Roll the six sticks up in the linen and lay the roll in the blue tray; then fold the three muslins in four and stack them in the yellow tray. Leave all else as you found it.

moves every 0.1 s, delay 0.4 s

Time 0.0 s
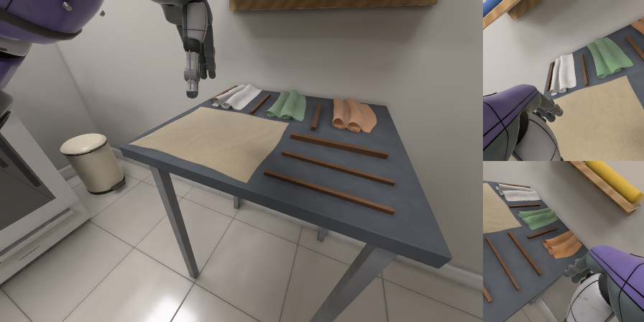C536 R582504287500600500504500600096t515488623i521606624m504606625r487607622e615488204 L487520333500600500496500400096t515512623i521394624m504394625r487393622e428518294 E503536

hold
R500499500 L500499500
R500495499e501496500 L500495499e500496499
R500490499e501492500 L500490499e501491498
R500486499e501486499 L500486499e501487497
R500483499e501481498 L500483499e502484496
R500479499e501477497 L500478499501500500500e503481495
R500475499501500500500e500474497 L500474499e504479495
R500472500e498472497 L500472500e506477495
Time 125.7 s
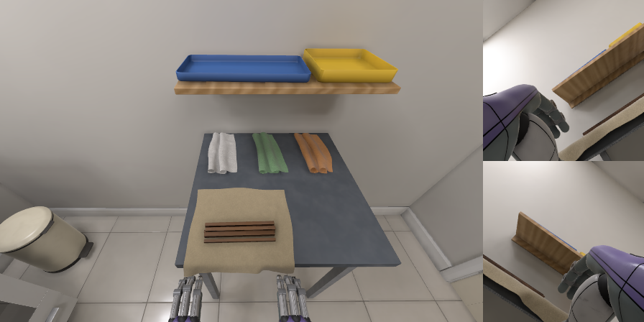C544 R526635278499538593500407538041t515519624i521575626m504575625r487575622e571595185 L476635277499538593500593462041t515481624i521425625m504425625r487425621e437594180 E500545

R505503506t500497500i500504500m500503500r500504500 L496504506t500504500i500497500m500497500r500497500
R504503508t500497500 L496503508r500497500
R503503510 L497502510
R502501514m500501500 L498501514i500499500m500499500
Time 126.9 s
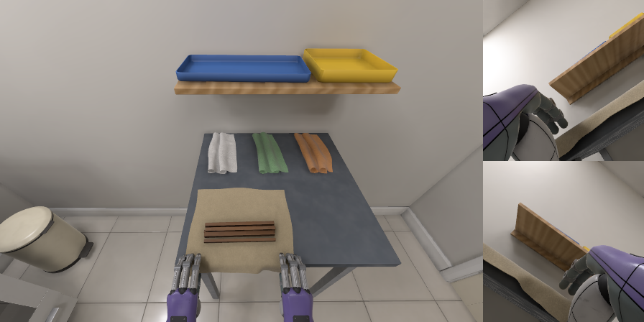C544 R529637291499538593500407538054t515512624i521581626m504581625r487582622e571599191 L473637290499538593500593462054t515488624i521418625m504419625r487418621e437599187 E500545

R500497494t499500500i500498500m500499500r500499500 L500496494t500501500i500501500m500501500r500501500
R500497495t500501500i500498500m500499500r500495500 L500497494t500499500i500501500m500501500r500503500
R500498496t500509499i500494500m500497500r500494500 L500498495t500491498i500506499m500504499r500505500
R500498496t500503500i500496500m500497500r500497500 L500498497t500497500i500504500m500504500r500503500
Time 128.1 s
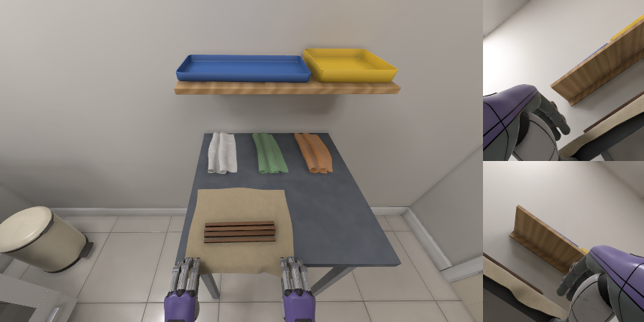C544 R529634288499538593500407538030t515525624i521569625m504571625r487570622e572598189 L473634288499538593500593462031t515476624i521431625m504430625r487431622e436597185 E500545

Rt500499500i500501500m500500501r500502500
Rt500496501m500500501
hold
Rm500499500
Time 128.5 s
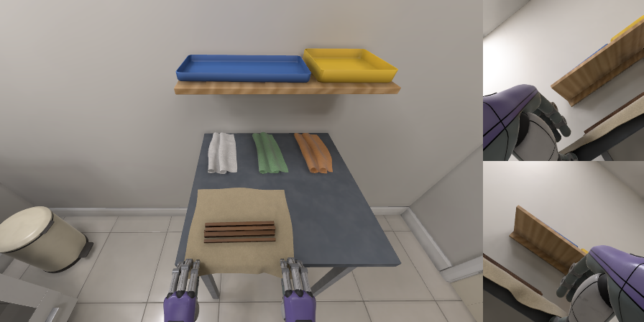C544 R529634288499538593500407538026t515527624i521566625m504569625r487566622e572597188 L473634287499538593500593462022t516470623i521434625m504432625r487435622e436597184 E500545

hold
Rt500501500m500499500r500499500 Li500501500m500501500r500501500
Rt500503500i500499500r500495500 Lt500498500i500502500r500505500
R500499499t500508498i500497499m500498499r500494500 L500499500t501493499i500504499m500502499r500506500
Rt500501500i500499500m500499500r500497500 L500499499t500499500i500501500m500501500r500503500
R500499499t500503500i500499500m500498500r500497500 L500498499t500497500i500502500m500502500r500503500
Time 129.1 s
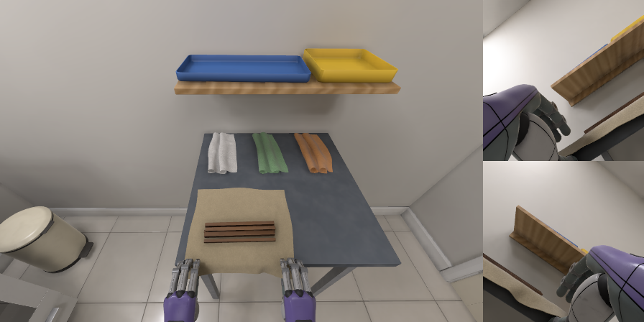C544 R529634288499538593500407538028t515525624i521568625m504568626r487569622e572597188 L473634287499538593500593462028t515474624i521432625m504432625r487431622e436597184 E500545

R500498499t500499501i500500501m500498500 L500498499t500501501r500501500
R500498498t500503501i500497501m500495500 L500498499t500497500i500504500m500505500r500502500
Rt500503500i500496500m500495500r500497500 L500499498t500497500i500504500r500502500
R500499499t500504500i500494500m500495500 Lt500496500i500504500m500505500r500502500
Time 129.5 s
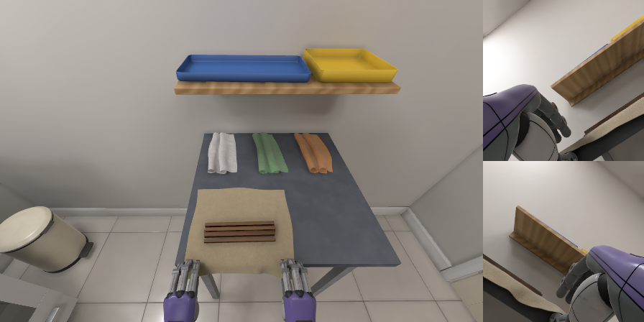C544 R529633288499538593500407538021t515530623i521566625m504567625r487564622e572597188 L473633287499538593500593462021t515470624i521434625m504434625r487437622e436596184 E500545

Rt500504499i500497499m500499500r500496500 L500500499t500501500i499500500m499500500r500503500
Rt500508498i500495499m500499499r500496500 Lt500496499i500502499m500501499r500505500
Rt500501500i500498500m500499500r500498500 L500500499t500498500i500502500m500503500r500502500
R500500499t500502500i500498500m500498500r500497500 Lt500497500i500504500
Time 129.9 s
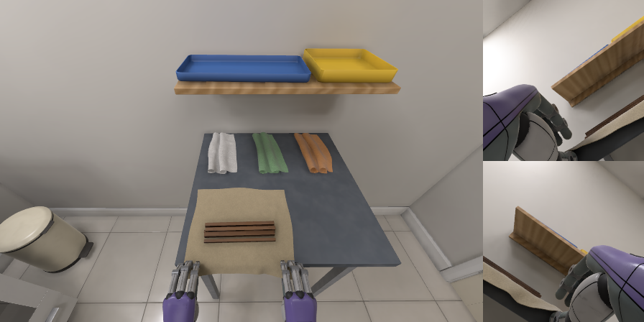C544 R529633287499538593500407538015t515532624i521563626m504562625r487561622e572597188 L473633286499538593500593462015t515468624i521438625m504438625r487439622e436596184 E500545

Rt500498501r500501500 Lt500502501i500499501m500499501r500501500
Rt500501500i500498500r500498500 Lt500495499i500502499m500501499r500503500
Rt500507498i500496499m500498499r500498500 Lt500499500i500501500m500501500r500499500
Rt500501500i499500500m500499500r500499500 Lt500497499i500502499r500503500
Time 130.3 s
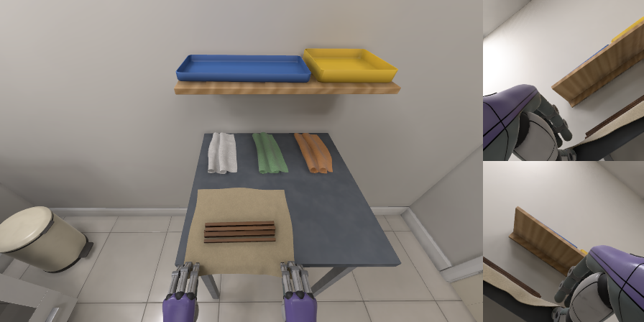C544 R529633287499538593500407538007t515538623i521559625m504560625r487557622e572597187 L473633286499538593500593462011t515466624i521440625m504440625r487443622e436596183 E500545

Rt500505498i500498499m500498499r500498500 Lt500494498i500504499m500502499
Rt500499502i500498501m500496501r500500499 Lt499500501i500501501m500502500
Rt500501502r500494500 Lt499499501i500502501m500504500r500506500
Rt500501501i500497500m500496500 Li500503501
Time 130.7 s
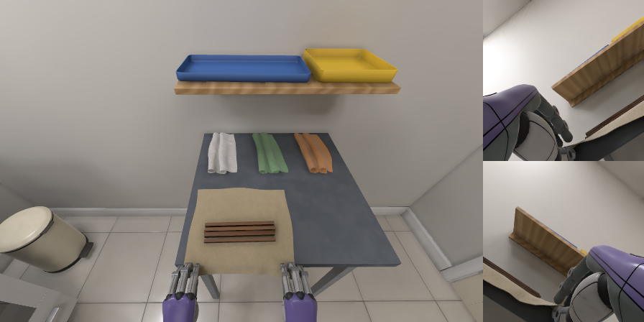C544 R529633287499538593500407538002t515540623i521556625m504558625r487555622e572597187 L473633286499538593500593462006t516463624i521442625m504442625r487443622e436596183 E500545

Rt500506500i500495500m500495500r500495500 L500500499t500496500i500505500m500504500r500505500
Ri500495500m500495500r501497499 Lt500496500i500506499m500504500
Rt500506499i500493498m500495500 Lt500496500i500506498m500505500
Ri500494498m500498499 Lt500494500m500505500
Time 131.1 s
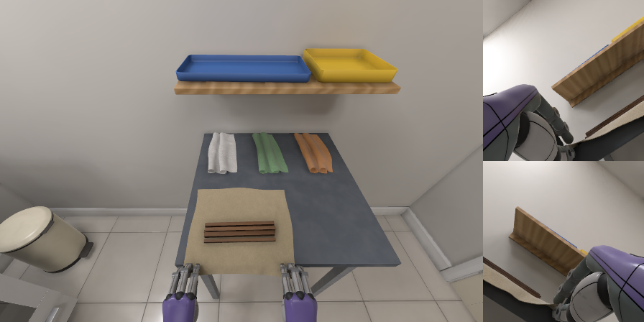C544 R529633287499538593500407538000t515540625i521554626m504554626r487552622e572597187 L473633286499538593500593462002t515462624i521445626m504445625r487449622e436596183 E500545

Rt501512496i499492497m500497498r500499500 Lt500493500i500505499m500505500
Rt502518493i498489496m500496497 Lt501493498i499504499m500502499
Rt502518493 Lt502486495i499508497m501505497
Lt502478492i498513495m501507496
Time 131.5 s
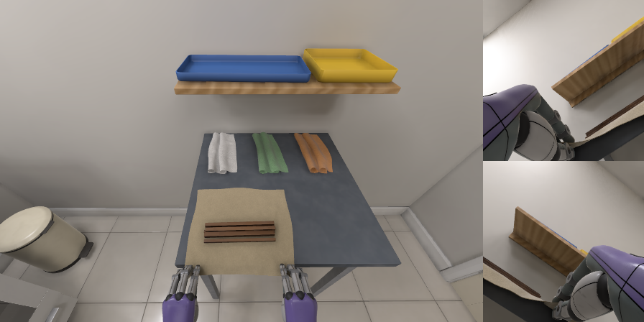C544 R529633287499538593500407538000t515541626i522552626m504550626r488548621e572597187 L473633286499538593500593462000t514461625i521448626m504450626r487453622e436596183 E500545

Lm501507497
hold
L499500500500499500500
hold
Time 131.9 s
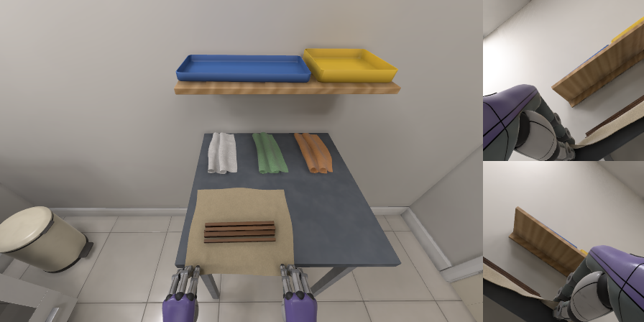C544 R529633287499538593500407538000t514542625i521552626m504550625r488547621e572597187 L473633286499538593500593462000t514461626i521450625m504451626r487453622e436596183 E500545

L500500500
hold
hold
hold
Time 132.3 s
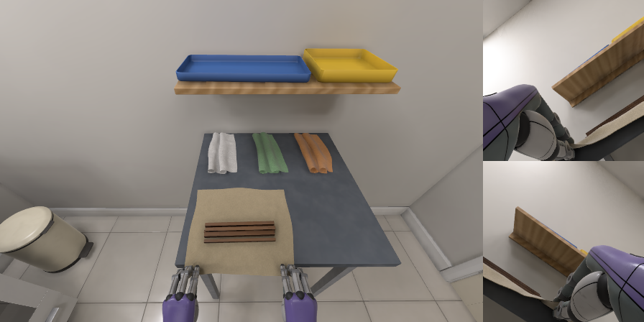C544 R529633287499538593500407538000t514542625i521552626m504550625r488547621e572597187 L473633286499538593500593462000t514460626i520449626m504451626r487453622e436596183 E500545

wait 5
R500501499
L500501500
Re502498504 Le498498504
R500501500e501495506 L500501500e499495506
Re498492507 L500501500e502492506
Re495490507 Le504490507
Re494488507 Le505489508
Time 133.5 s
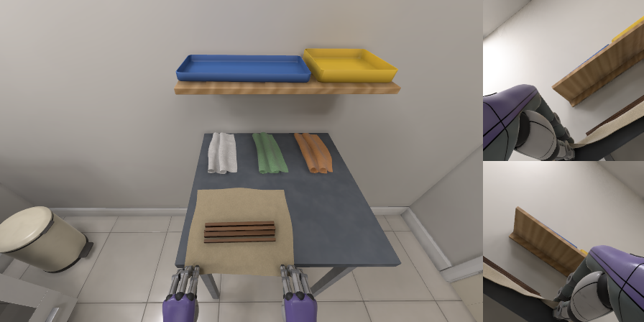C544 R529633287499538593500407538000t514542625i521552626m504550625r488547621e572597187 L473633286498538593500593462000t514461626i520449626m504451626r487453622e436596183 E500545

Re493487508 Le505488509
Re492487509 Le506487509
Re492486510 Le507486510
Re491486510 Le508486510
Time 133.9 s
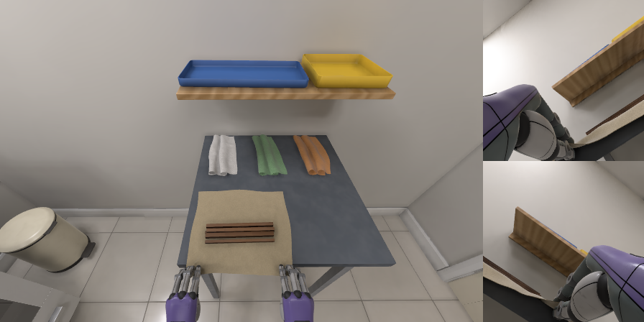C545 R526633289500537593500407537000t514542625i521552626m504550625r488547621e568594192 L469634289499537593500593463000t514461626i520449626m504451626r487453622e433594189 E500545

Re491486510 Le508487510
Re492488508 Le507489509
R500500500e493490507 L500499500e506490507
R500499500e494492505 Le504492505
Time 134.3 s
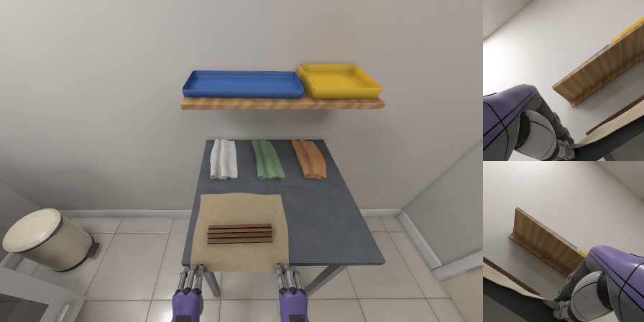C545 R529647289499537593500407537000t514542625i521552626m504550625r488547621e568602196 L473647289499537593500593463000t514461626i520449626m504451626r487453622e439602193 E500545

Re496495503 L500499500
hold
hold
hold
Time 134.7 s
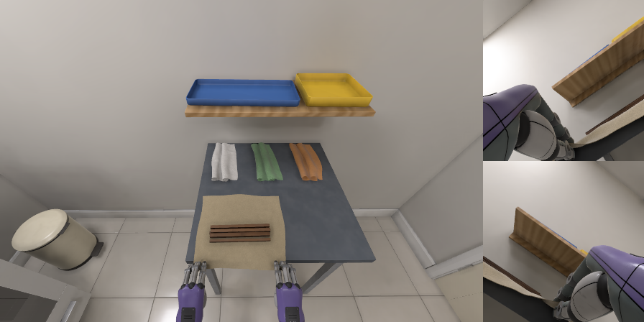C545 R528654292500537593500407537000t514542625i521552626m504550625r488547621e562604203 L471654292500537593500593463000t514461626i520449626m504451626r487453622e439604201 E500545

hold
hold
R501497501498498500500 L499498501498502500500
R501494502495495499500 L498495502495505500500
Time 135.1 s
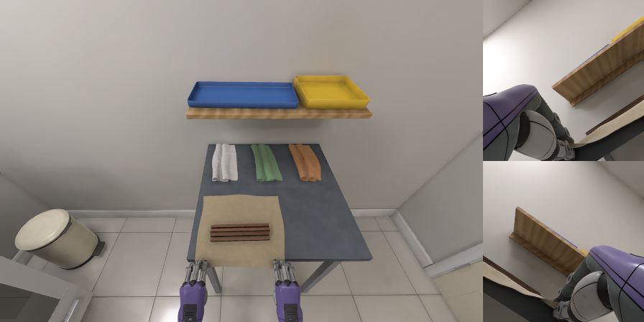C545 R528659294500538593500407538000t514542625i521552626m504550625r488547621e562608205 L472659293500538593500593462000t514461626i520449626m504451626r487453622e441608203 E500545

R502491504492492499500 L498491504492508501500
R502489504490490498500 L498488505490510501500
R503487505489489498500 L497487505489511501500
R502487505489489499500 L497487505489511502500
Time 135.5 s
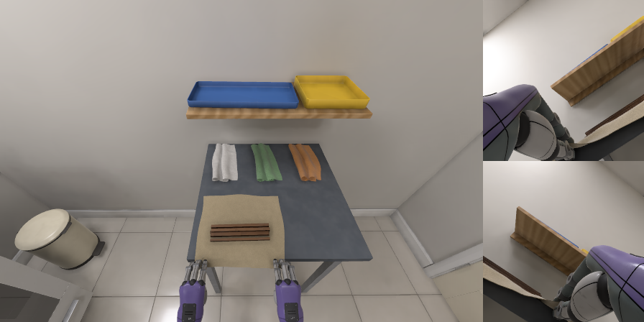C545 R528658294498540592499408540000t514542625i521552626m504550625r488547621e563608205 L472658294501540592499592460000t514461626i520449626m504451626r487453622e440607202 E500545

R502487505489489499500 L498487505489511502500
R502488506489490498500 L499488506488510502500
R501489507487492497500 L499489508487507503500t502478493
R500489509486495496500 L500490509486505504500
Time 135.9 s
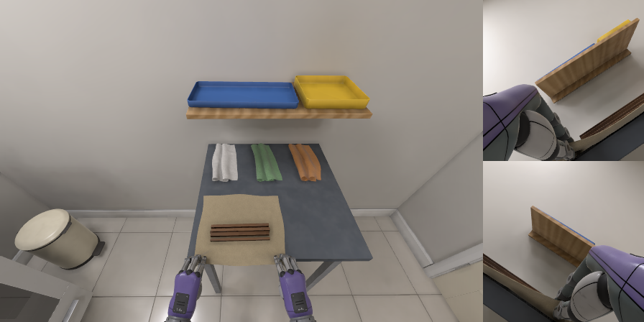C545 R529655295489551585492414550000t514542625i521552626m504550625r488547621e574603200 L471655295511551585493586449000t514460626i520449626m504451626r487453622e430603198 E500545

R499489510486496495500 L500489510486505504500
R498488511486495495500 L500488510486505504500
R498488511486495495500 L500489510486504505500
R500489509486495495500e422512488 L501490509486504505500
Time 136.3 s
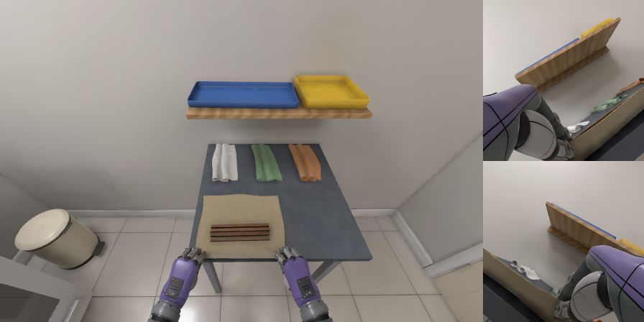C545 R529650298479568571480426565000t514542625i521552626m504550625r488547621e583598198 L471650298520568571481573435000t514460626i520449626m504451627r487453622e421598195 E500545

R501493508485496494500e441510505 L500492509485504505500
R500494510484498494500e462510517 L501493511484503506500e537512515
R499495512484499494500e475511523 L501494513484501506500e523512522
R499496513484500494500e485512528 L500496513485500506500e513513527
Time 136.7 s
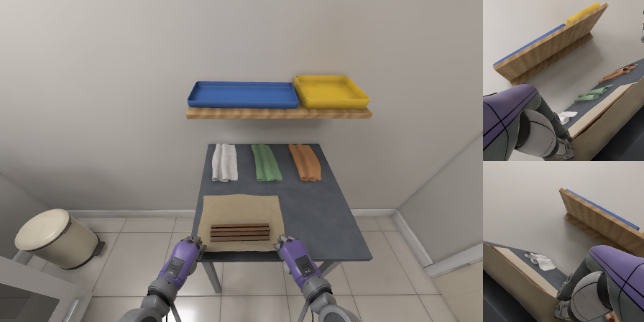C545 R528646302480582554471442576000t514542625i521552626m504551625r488547621e565601189 L471646301519582554472558423000t515460626i520448626m504451627r487453622e433600189 E500545

R499495513485500494500e493512531 L500496513485500506500e506512531
R499495513485500494500e500511534 L501496513485500506500e499511535
R499496513485500494500e506510536 L502495513485500506500e493510537
R499497514485500494500e510509539 L502496513485500506500e490509541
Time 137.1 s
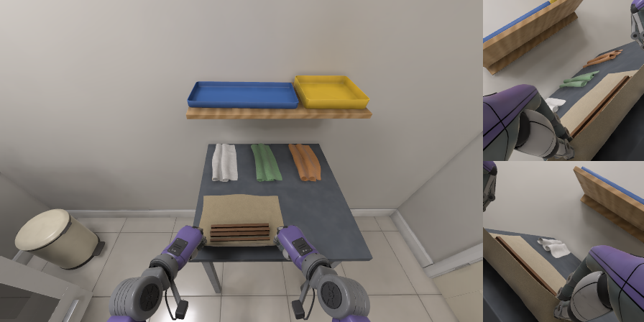C545 R529644305485592537465460585000t514542625i521552626m504551625r488547621e547605194 L471644305515592537466540415000t514459626i520448626m504451627r487453622e449605194 E500545

R499497513486502494500e510507540 L500497513485498506500e489506541
R499498513486504494500e509504538 L501498513486496505500e491504540
R499500512486506495500e508502538 L501500512486494504500e493502539
R499500512487507496500e507501537 L501501512486493504500e494500538
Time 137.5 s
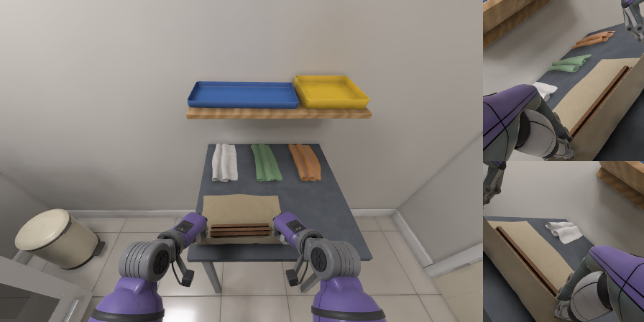C545 R529643309493598516463482591000t514543625i521552626m504551626r488547621e546610208 L471643309507598517463518409000t514459626i520448626m504451627r487453622e449610207 E500545

R499501512487508497500e506499535 L500501512487492504500e495498536
R499501512488508497500e505497535 L500501512488492504500e495496536
R500501510490507497500e504496529 L501501510490493503500e497496529
R500501507492505497500e503497522 L500501507492495502500e498497522
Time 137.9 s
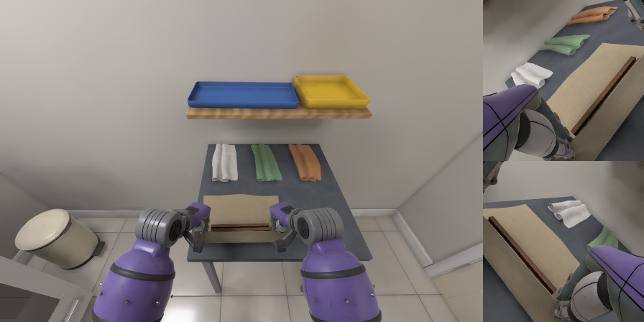C545 R529642315502600493468507595000t514543625i521552626m504551626r488547621e550612224 L472642314499600493469493405000t514459626i520448626m504451627r487453622e445611224 E500545

Re501498512 Le499498512
R499499501499501500500 L500499501499499500500
hold
hold
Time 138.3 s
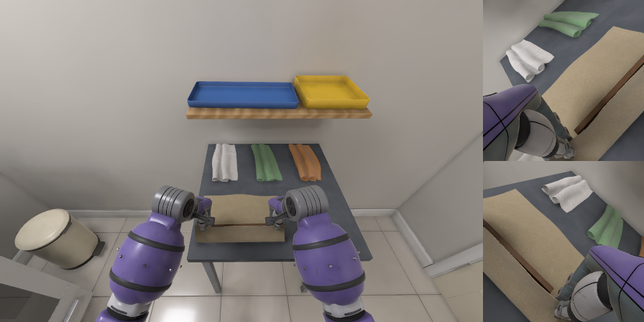C545 R529642318505597477480523595000t514543625i521552626m504551626r488547621e552611237 L471643318495597477480476405000t515459626i520448626m504451627r487453622e444610238 E500545

hold
hold
hold
hold
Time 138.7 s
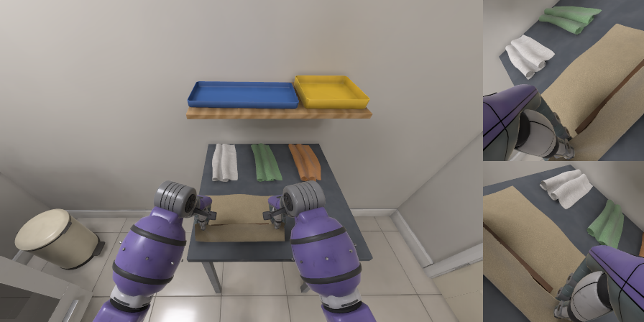C545 R528642319505597475481526595000t514543625i521552626m504551626r488547621e552610240 L471642319495597475482474405000t515459626i520448626m504451627r487453622e443610241 E500545

hold
hold
hold
hold
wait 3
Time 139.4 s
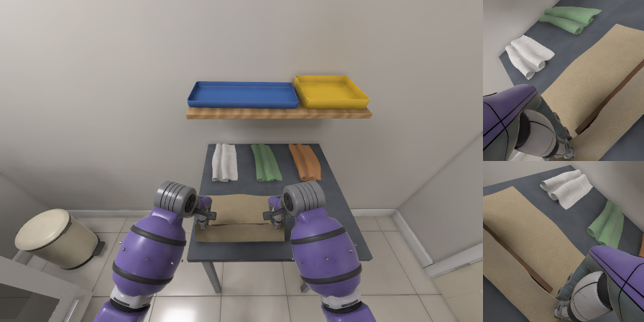C545 R528642319505597475481526595000t514543625i521552626m504551626r488547621e552610240 L471642318495597475482474405000t515459626i520448626m504451627r487453622e443610241 E500545

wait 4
R500502503497501499500e502498509 L500502503497499500500e498498509
R500503507493502499500e504496519 L500503507493498501500e497495518
R500504512489504499500e504492529 L500504511489496502500e497492529
R500505514487505498500e504489535 L500504514487495502500e498488535
R500505514485506498500e504486538 L500505514485494502500e499486537
R500505514485506498500e503484538 L500505515485494501500e500484538
R501506514486506498500e502483535 L500506514486494501500e500483535
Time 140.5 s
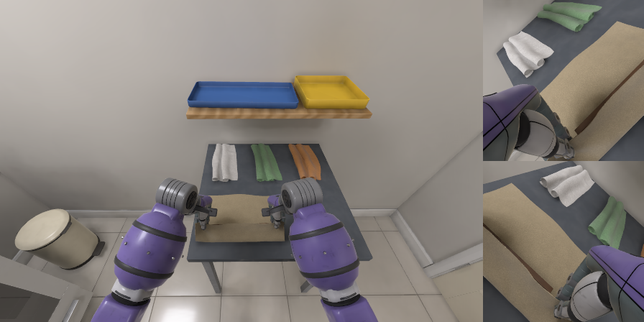C545 R528643320505595470483530594000t514543625i521552626m504551626r488547621e553610244 L471643320495595470483470406000t515459626i520448626m504451627r487453622e443609245 E500545

R501507514487505499500e501482534 L499507515487495501500e500481533
R501508514488505499500e500481531 L499508514488495501500e502481531
R500509514489505499500e499479530 L500509513489496500500e503480529
R500510513490504500500e497478528 L500510512490497500500e505479527
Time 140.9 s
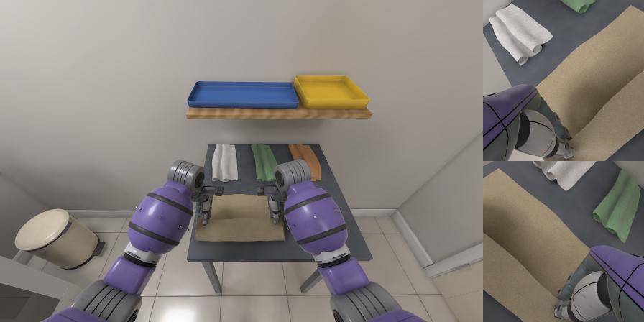C545 R528644324505588453490547588000t514543625i521552626m504551626r488547621e554604259 L471645324495588453491453412000t515459626i520448626m504451627r487453622e442603260 E500545

R500510512491502500500e492478526 L499510512491497500500e510479526
R500509509493501500500e490483520 L500508509493498500500e512484520
R500506506495500500500 L500506506495500500500
L500504503
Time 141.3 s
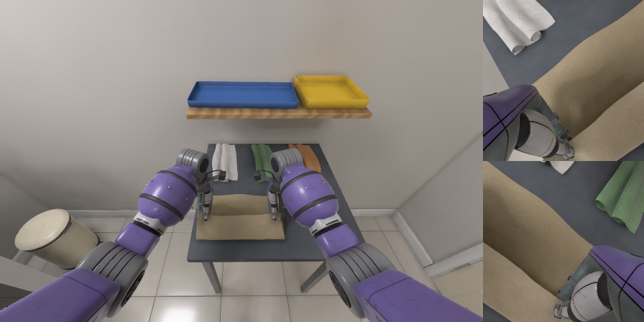C545 R529647329502578437497563578000t514543625i521553626m504551626r488547621e554596272 L471647329498578437498437422000t515459626i520448626m504451627r487453622e443595273 E500545

L500501501
hold
R500501500
hold
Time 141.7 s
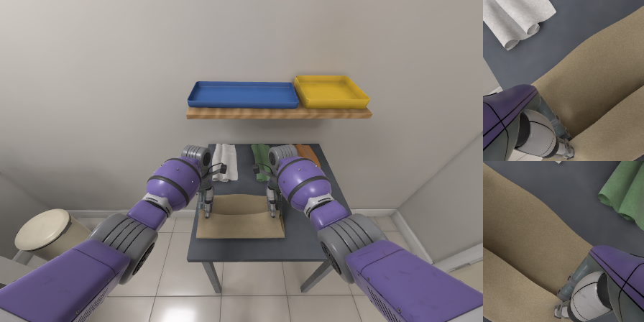C545 R529651333501568427500573568000t514543625i521553626m504551626r488547621e551588282 L471651333500568427500427432000t515459626i520448626m504451627r487453622e448588282 E500545

hold
hold
hold
hold
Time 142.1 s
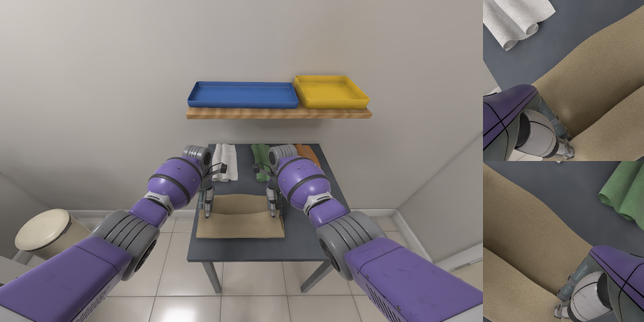C545 R529651334501568427500573568000t514543625i521553626m504551626r488547621e551588282 L471651333500568427500427432000t515459626i520448626m504451627r487453622e448587282 E500545

R500500499 L500500499 B501500500
R500500497 L500500497 B503500500
R501500494 L500500494 B506500500
R501500491 L501501492 B509501500
R501500489 L501501489 B511501500
R501500488 L501500488 B513501501
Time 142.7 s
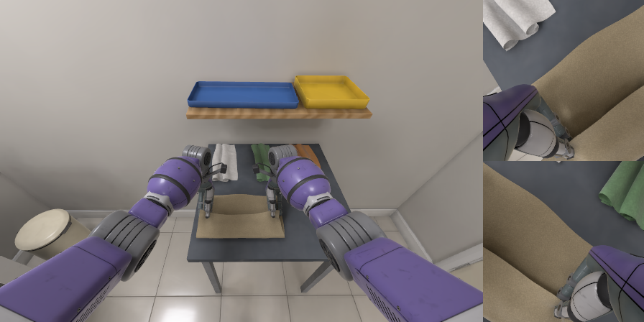C545 R528651333501569427499573569000t514543625i521553626m504551626r488547621e551588282 L471651333500568427500427432000t515459626i520448626m504451627r487453622e448588282 E500545

R501500486 L501500486 B514501501
R501500485 L501500485 B515501501
R501501484 L501500484 B516501500
R501500485 L501500484 B516501500
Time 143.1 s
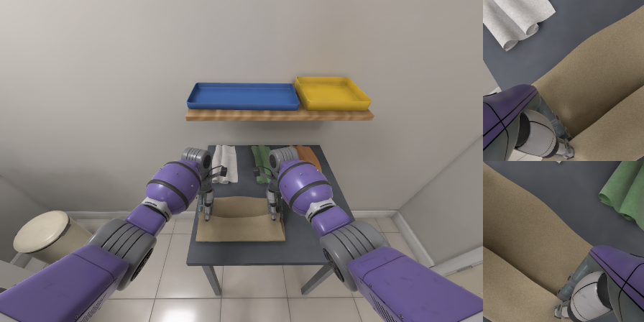C545 R526651331502569427499573569000t514543625i521553626m504551626r488547621e551591280 L469651330501569427501427431000t515459626i520448626m504451627r487453622e444590279 E500545

R501500486 L501501486 B515501500
R501500487 L500500487 B513501500
R501500488 L501500488 B511500500
R501500490 L501500490 B509500501
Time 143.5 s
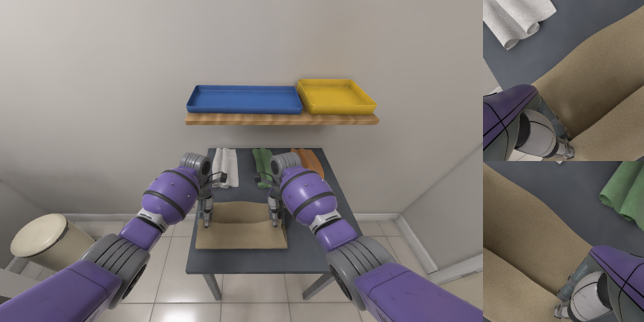C544 R526647326500569427500573569000t514543625i521553626m504551626r488547621e552592275 L469648326500569427499427431000t515459626i520448626m504451627r487453622e440591276 E500545

R501500493 L501500493 B507500501
R501500495 B505501500
L500500498
hold
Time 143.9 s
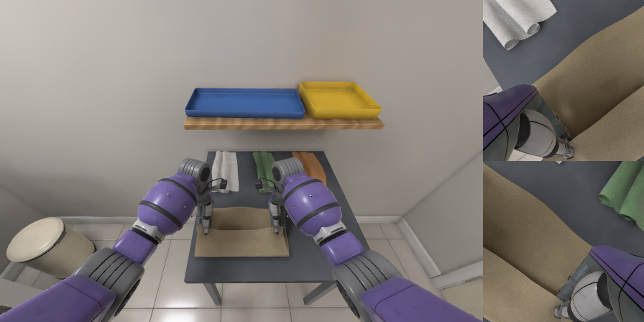C544 R530647321499569427501573569000t514543625i521553626m504551626r488547621e557595270 L473647322499569427499427431000t515459626i520448626m504451627r487453622e441594272 E500545

hold
hold
L500500501
hold
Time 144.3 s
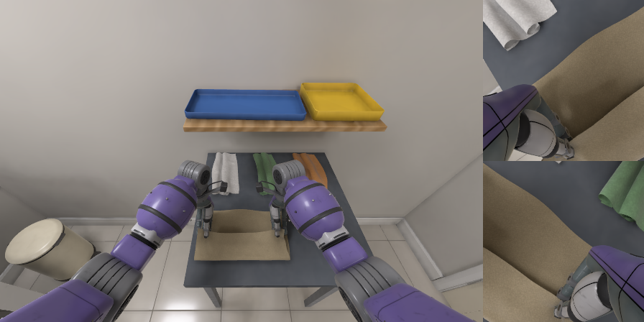C545 R528648319501568427500573568000t514543625i521553626m504551626r488547621e556597269 L471648319500568427500427432000t515459626i520448626m504451627r487453622e439596270 E500545

hold
hold
R500501499 L500501499
R500502498501500500500e506500498 L500502498501500500500e494500498
